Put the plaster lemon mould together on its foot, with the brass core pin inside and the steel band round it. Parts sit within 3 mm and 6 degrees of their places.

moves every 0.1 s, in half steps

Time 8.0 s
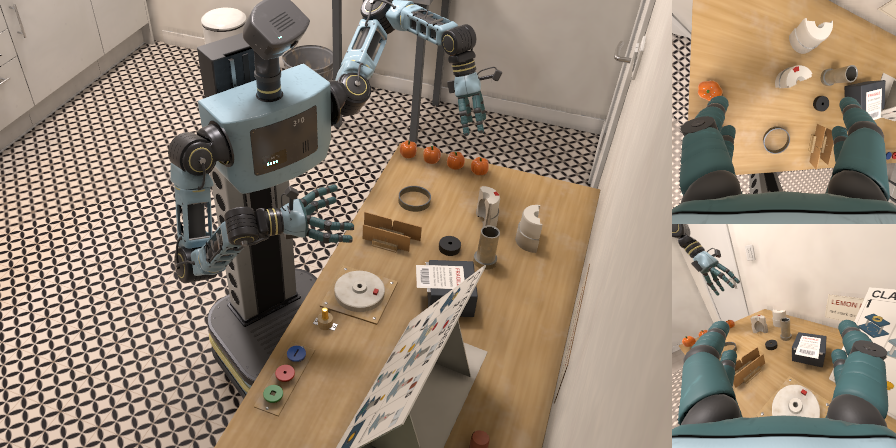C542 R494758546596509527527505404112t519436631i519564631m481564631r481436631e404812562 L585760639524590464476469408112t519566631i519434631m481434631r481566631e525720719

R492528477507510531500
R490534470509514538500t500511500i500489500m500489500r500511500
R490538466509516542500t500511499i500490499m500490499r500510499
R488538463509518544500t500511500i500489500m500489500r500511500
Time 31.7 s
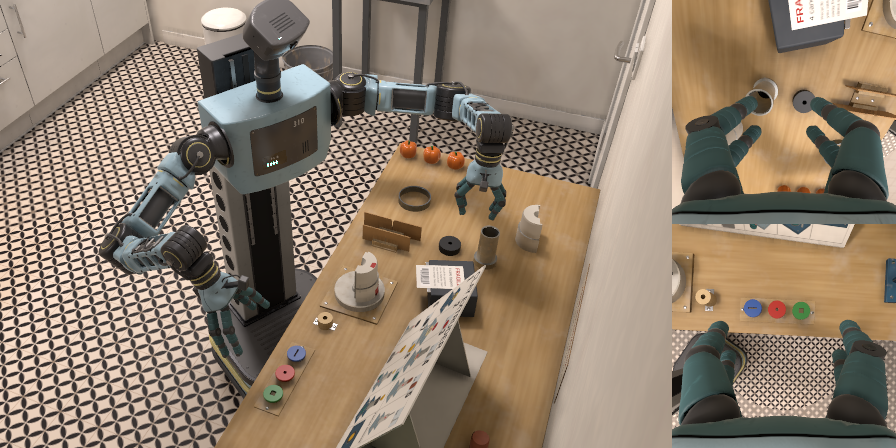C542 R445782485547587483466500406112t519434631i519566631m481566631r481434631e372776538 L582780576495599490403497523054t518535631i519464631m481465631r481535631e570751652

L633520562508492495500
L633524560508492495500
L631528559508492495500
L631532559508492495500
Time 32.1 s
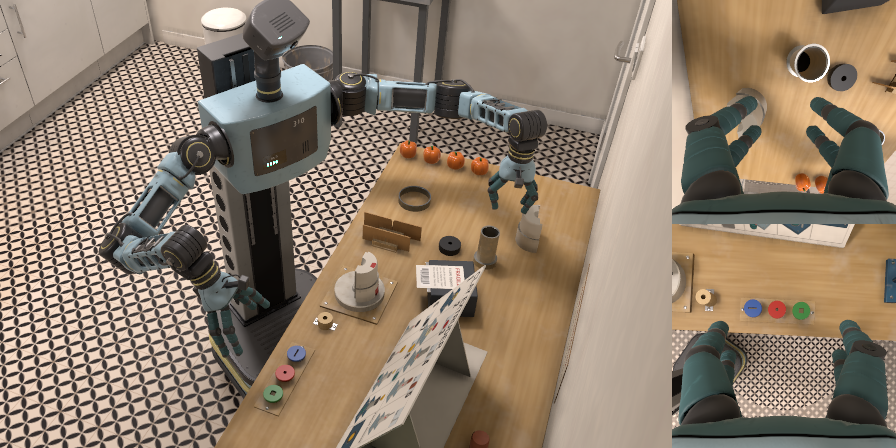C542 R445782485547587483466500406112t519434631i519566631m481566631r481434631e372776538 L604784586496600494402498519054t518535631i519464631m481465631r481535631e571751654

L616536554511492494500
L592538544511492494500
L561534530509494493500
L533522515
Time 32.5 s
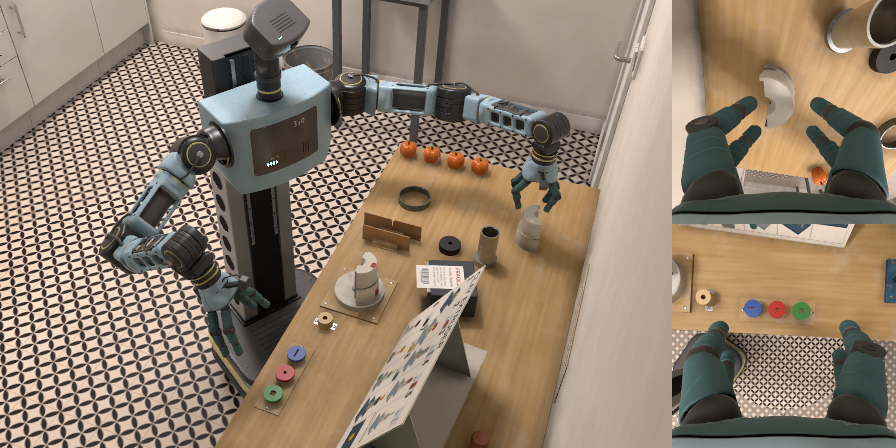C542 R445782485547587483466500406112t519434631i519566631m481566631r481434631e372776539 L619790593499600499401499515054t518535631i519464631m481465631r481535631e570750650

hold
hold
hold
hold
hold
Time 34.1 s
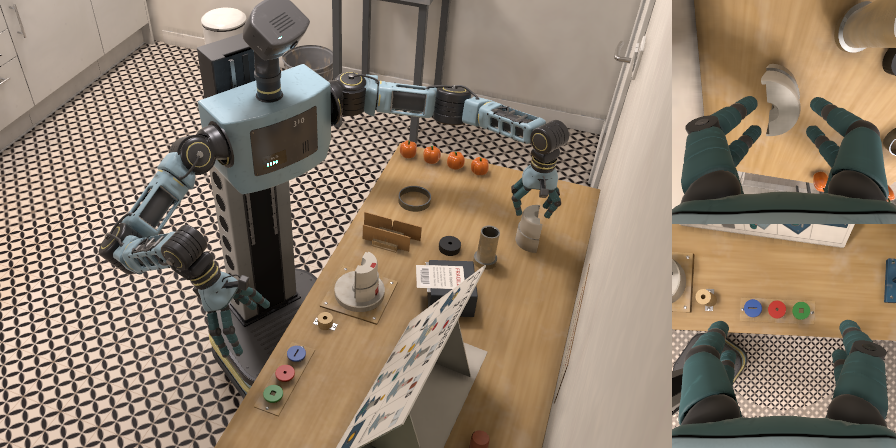C542 R445782485547587483466500406112t519434631i519566631m481566631r481434631e372776538 L619795592500600500401500514054t518535631i519464631m481465631r481535631e570752649

L497542501
L497538501
L497528503
hold
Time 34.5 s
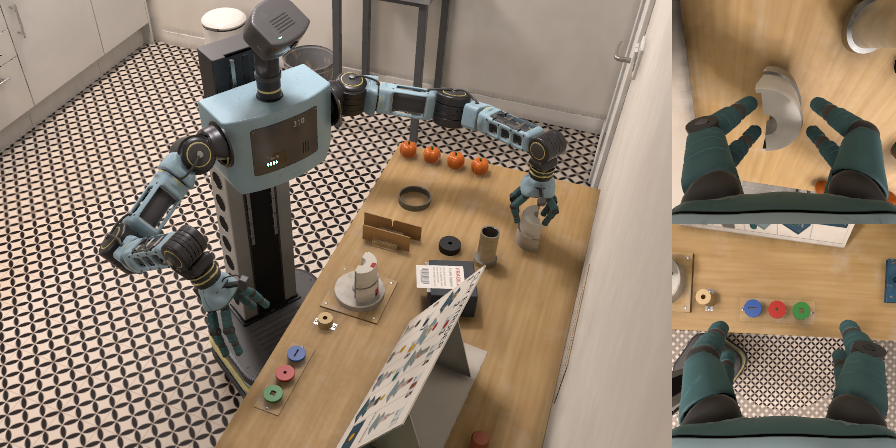C542 R445782485547587483466500406112t519434631i519566631m481566631r481434631e372776538 L619801592500600500401500514054t518535631i519464631m481465631r481535631e570755650

hold
hold
L499498502
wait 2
Lt500488500i500512500m500512500r500488500
hold
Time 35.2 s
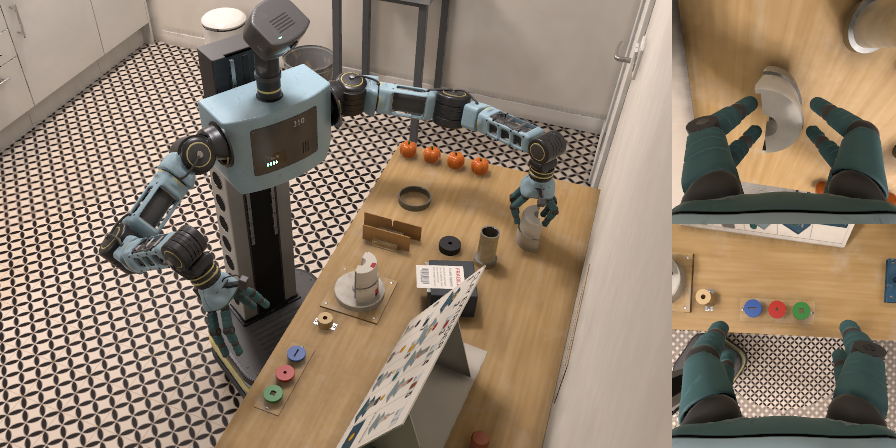C542 R445782485547587483466500406112t519434631i519566631m481566631r481434631e372776538 L619802592500600500401500514050t518532631i519467631m481467631r481533631e570756650

Lt500495500i500505500m500504500r500496500
Lt500493498i500513496m500513496r500487496
Lt500484495i500527490m500527490r500473490
Lt500475489i500538480m500539480r500461480
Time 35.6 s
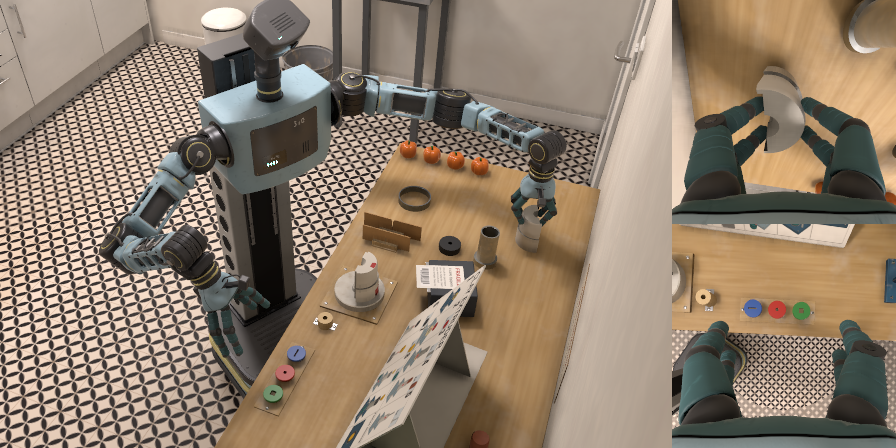C542 R445782485547587483466500406112t519434631i519566631m481566631r481434631e372776538 L620802592500600500401500514032t518524630i519476630m481476630r481525631e570756650

L497482503t500475489i500538480m500538480r500461479
L492456503500502500500t500477490i500536482m500537481r500463480e500480500
L472432506500504500500t500479491r500464481e502476516
L436420516500506500500i500535483m500536482r500464482e505480547
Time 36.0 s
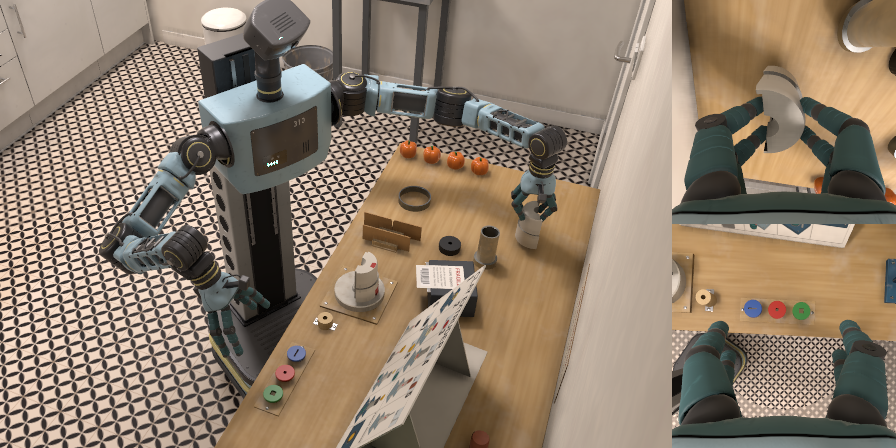C542 R445782485547587483466500406112t519434631i519566631m481566631r481434631e372776539 L619797592500600500401500515030t519522629i519476630m481476630r481524630e570753651

L401424522500508500500r500465482e506488567
L375436524499508502500e504494572
L364448520501508503500e501492565
L357456515501506503500
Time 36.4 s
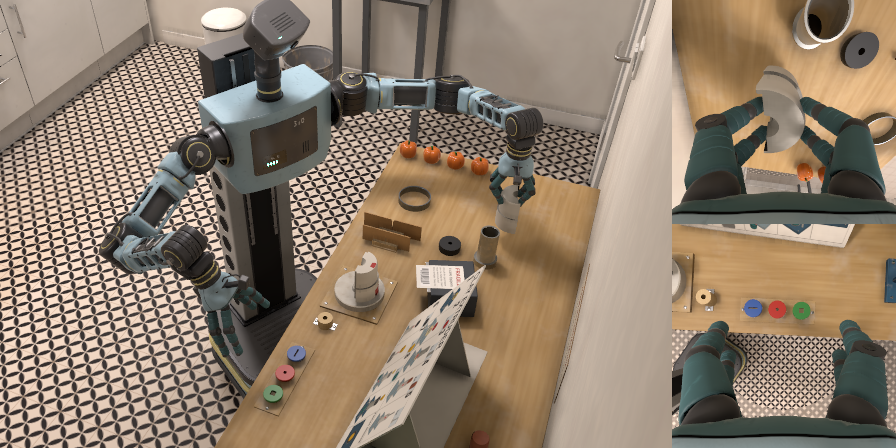C542 R445782485547587483466500406112t519434631i519566631m481566631r481434631e372776538 L601786595501600500402501519030t519522629i519476630m481476630r481524630e571752663

L353462508501506503500
L352466501501506503500
L352470494501508503500
L354472491
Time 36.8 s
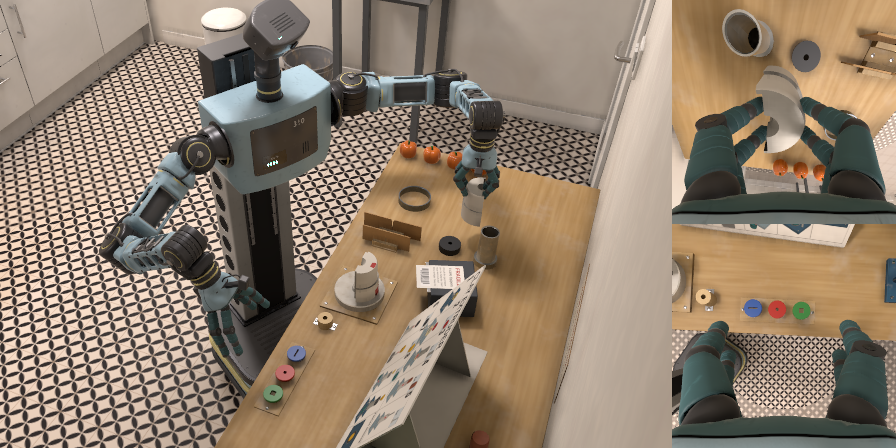C542 R445782485547587483466500406112t519434631i519566631m481566631r481434631e373776538 L578780596501600500403501522030t519522629i519476630m481476630r481524630e571751668

Re503500499 L354476484501506503500e503488471
L354476478499506502500e501480458
L354478472499506502500e501466449
L355480465499506502500e497456435
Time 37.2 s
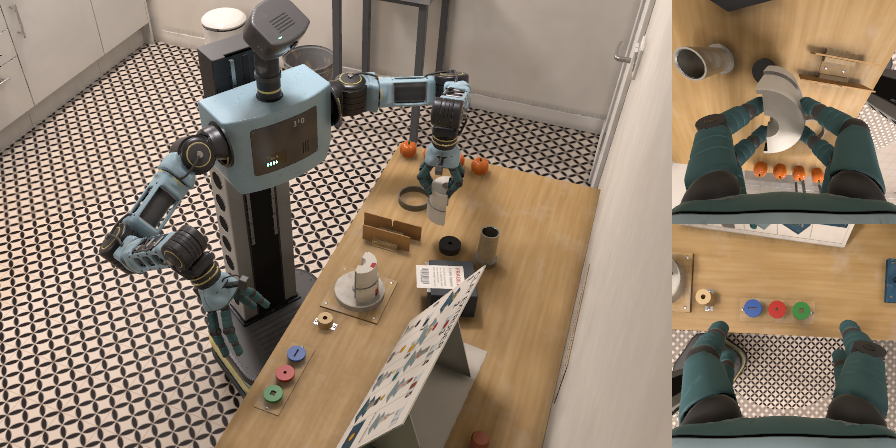C542 R445782485547587483466500406112t519434631i519566631m481566631r481434631e373776538 L555777592501600500403501526030t519522629i519476630m481476630r481524630e571748662

L358482458501506503500e493456418
L360484452501506503500e486462402
L362488447501506503500e477462393
L362490440499508502500e466456388
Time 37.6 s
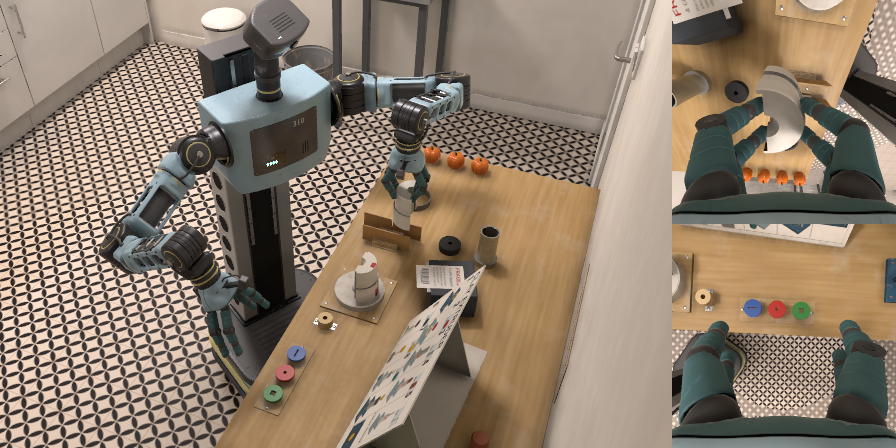C542 R445782485547587483466500406112t519434631i519566631m481566631r481434631e373776538 L533775585501600501404501529030t519522629i519476630m481476630r481524630e569742648

L367492434499508502500e456454386
L370496426e445462382
L377500420499506502500e435476380
L381506413499508502500e425484383
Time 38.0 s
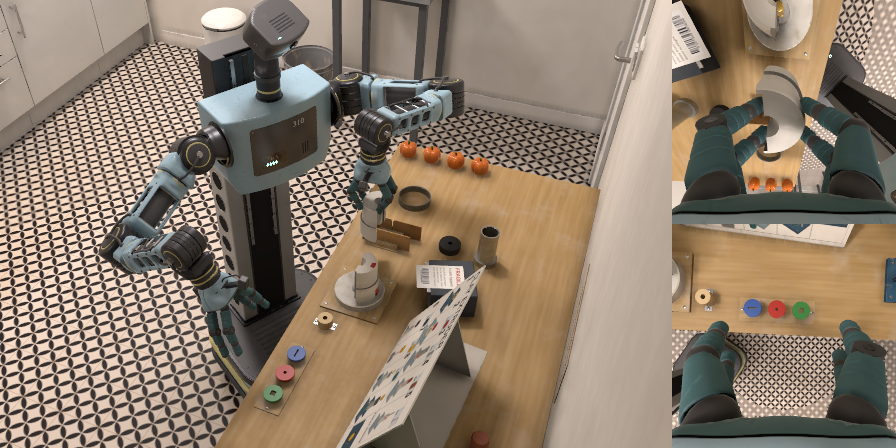C542 R445782485547587483466500406112t519434631i519566631m481566631r481434631e373776538 L512774573501600501405500532030t519522629i519476630m481476630r481524630e561735629

L389516405497508501500
L397528400497508501500
L423546406497508501500
L455566423497508501500
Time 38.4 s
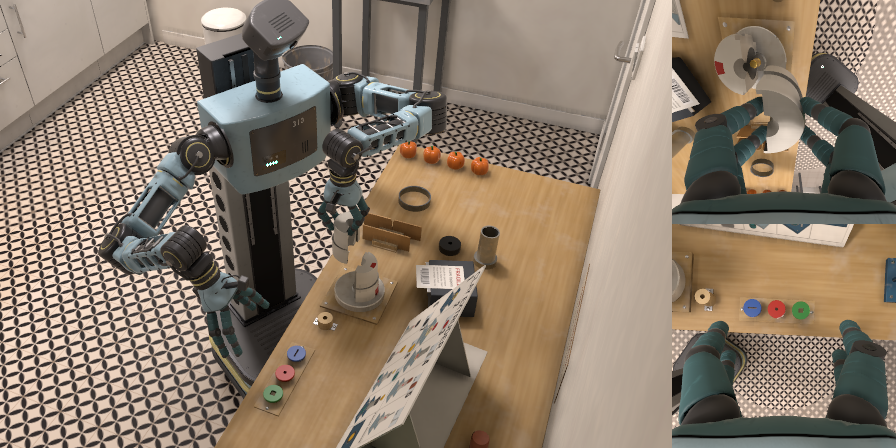C542 R445782485547587483466500406112t519434631i519566631m481566631r481434631e372776538 L496778557501600501407500537030t519522629i519476630m481476630r481524630e547735612

L487578446
L509576467
L515558484497502501500
L511534494
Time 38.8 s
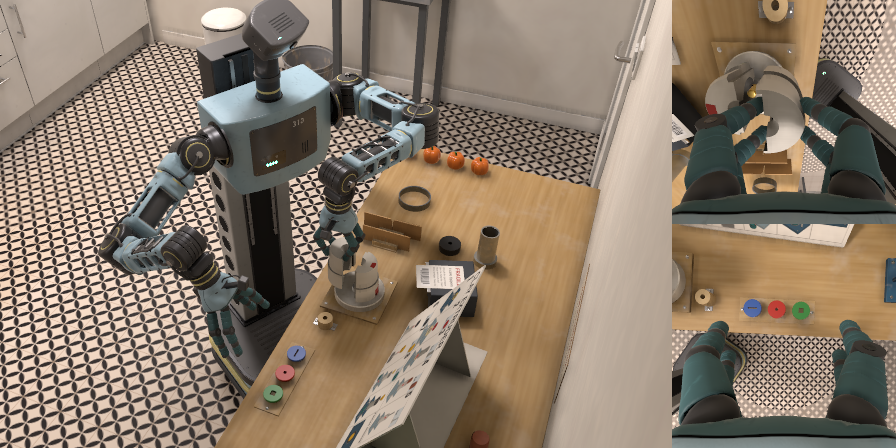C542 R445782485547587483466500406112t519434631i519566631m481566631r481434631e373776538 L495790550500600501408500539030t519522629i519476630m481476630r481524630e544741608

L504514500
hold
hold
hold
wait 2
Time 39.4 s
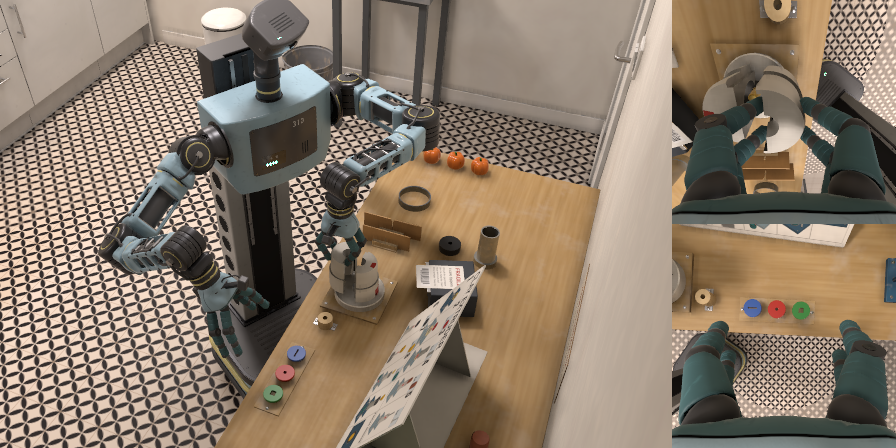C542 R445782485547587483466500406112t519434631i519566631m481566631r481434631e372776538 L495792549500600500408500539030t519522629i519476630m481476630r481524630e545742608

Lt499480493i501535483m501536482r501464482
L502496505
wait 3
Li501534483m501535482r501465482
hold
L499498502i501534484m501535483r501465483
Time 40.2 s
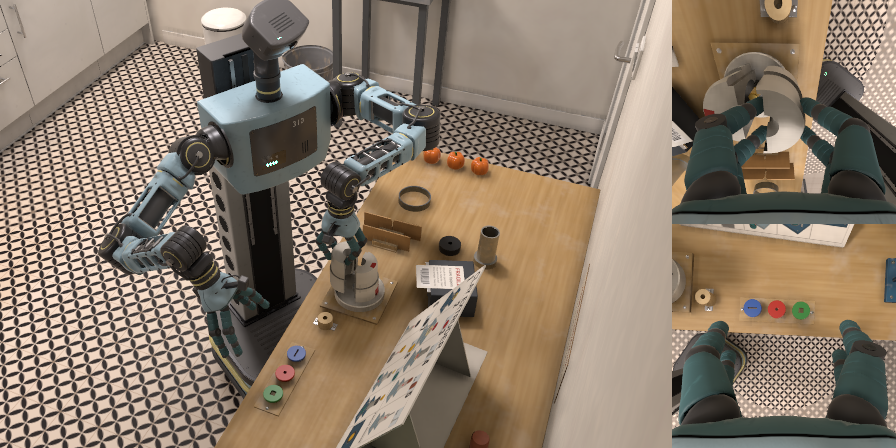C542 R445782485547587483466500406112t519434631i519566631m481566631r481434631e372776538 L496792549500600500408500539030t518523630i519476630m481476630r481524630e545742608

L500506500i501534484m501535483r501465483
L501512496i501534484m501535483r501465483
L503518497i501534484m501535483r501465483
L503518499
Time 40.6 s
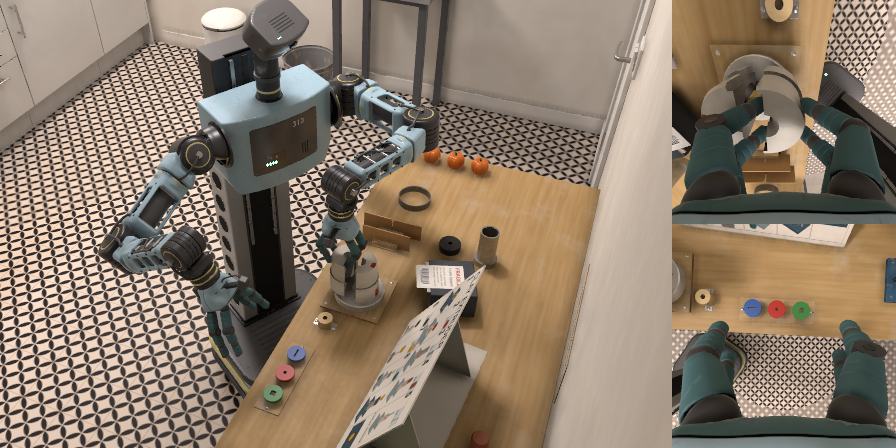C542 R445782485547587483466500406112t519434631i519566631m481566631r481434631e372776538 L496794549500600500408500539030t518523630i519476630m481476630r481524630e545743608

hold
L501506503
hold
hold
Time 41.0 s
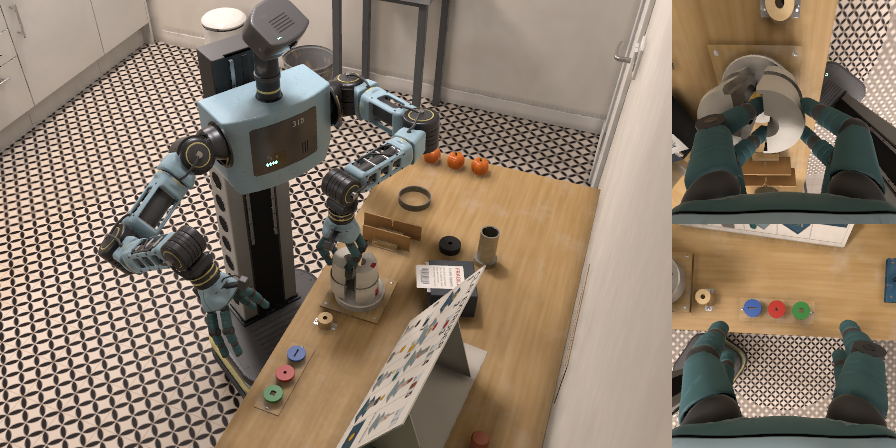C542 R445782485547587483466500406112t519434631i519566631m481566631r481434631e372776538 L496796549500600500408500539030t518523630i519476630m481476630r481524630e545744608

hold
L499498504t500485495i501526490m501527489r501473489
Lt500495499i500509498m500510498r500490498e498496499
Lt500501500i500499500m500499500r500501500
Lt500503500i500497500m500497500r500503500
Lt500503500i500497500m500497500r500503500
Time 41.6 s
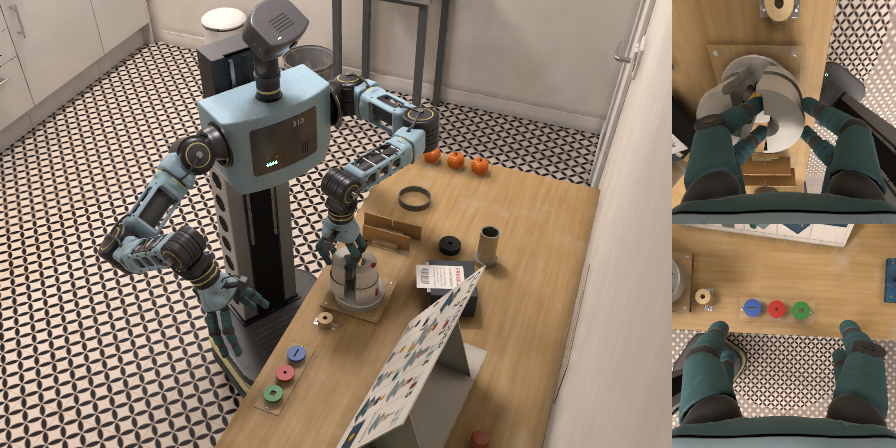C542 R445782485547587483466500406112t519434631i519566631m481566631r481434631e372776538 L496796549500600500408500539035t519525630i519474631m481474631r481526631e545743608

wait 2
Lt500502500i500499500m500499500r500502500
L501496503t500503501i500499500m500498500r500502500
L501474503i500498500r500502500
L496454505499500497500
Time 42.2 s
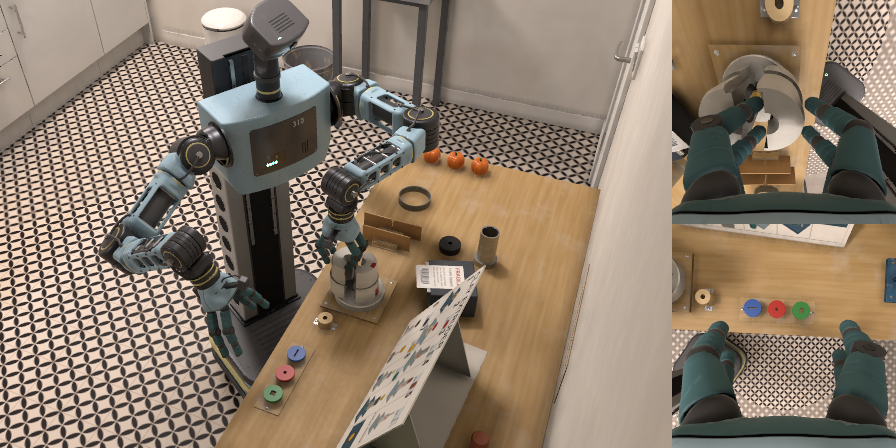C542 R445782485547587483466500406112t519434631i519566631m481566631r481434631e373776538 L496794549500600500408500539042t519529631i519471631m481471631r481529631e545743608

L480452512495500485500
L462468522489500472500
L447488527485500462500
L441500531482500459500e442458473
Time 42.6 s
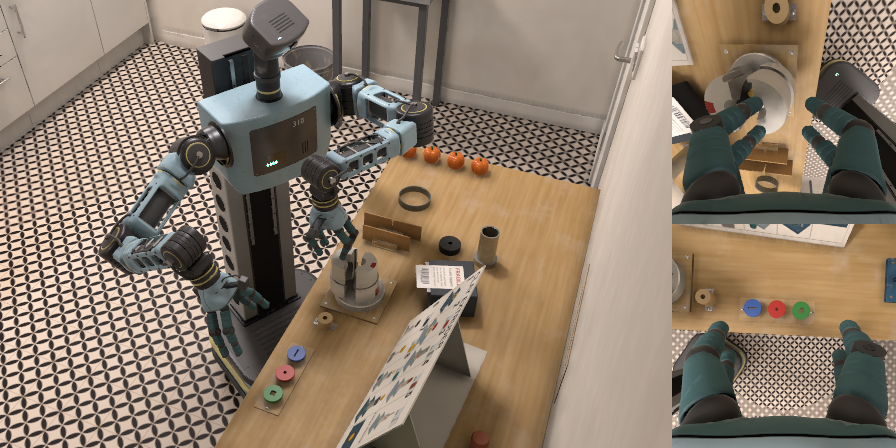C542 R445782485547587483466500406112t519434631i519566631m481566631r481434631e372776538 L490789551515599495409516539043t519530631i519470631m481471631r481529631e541737606

L439508530480500458500
L441516531480500458500
L449538527482500459500
L459566523483500461500
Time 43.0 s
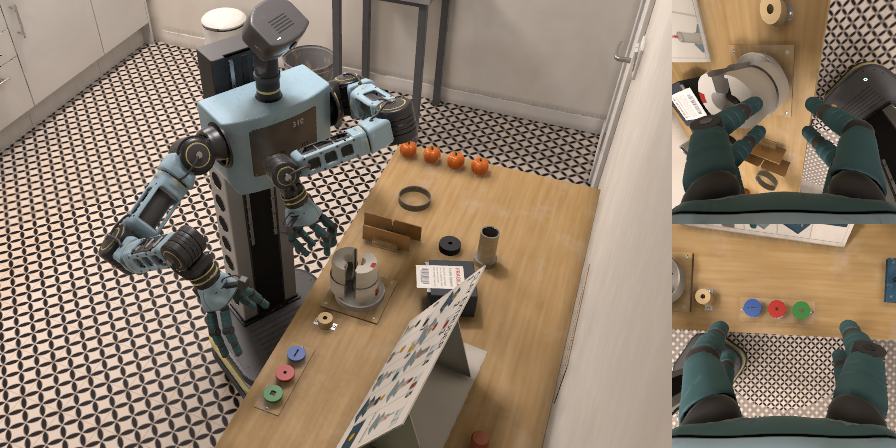C542 R445782485547587483466500406112t519434631i519566631m481566631r481434631e373776538 L481793555538591484416541535043t519530631i519470631m481471631r481529631e529732601

L475596516487500467500
L490612509489500474500
L506600502492500482500e460536480
L516576498494502487500
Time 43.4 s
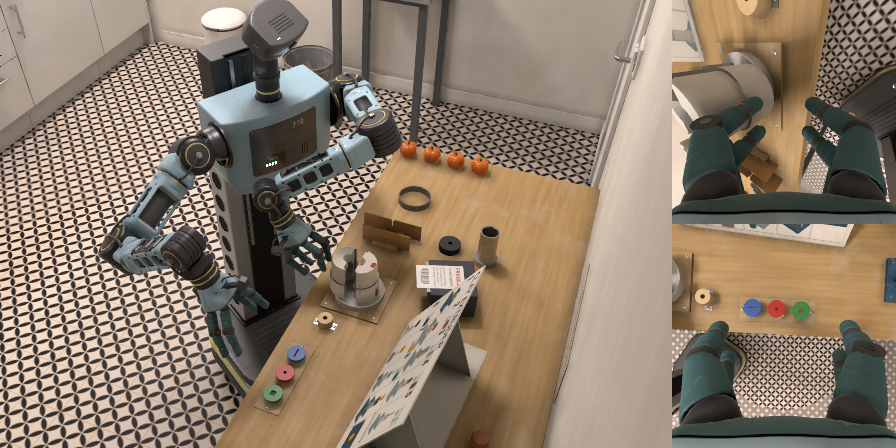C542 R445782485547587483466500406112t519434631i519566631m481566631r481434631e373776538 L480809556551584479423555532043t519530631i519470631m481471631r481529631e519737596

L524542492
L530520490
L531506491498500499500
L534500490
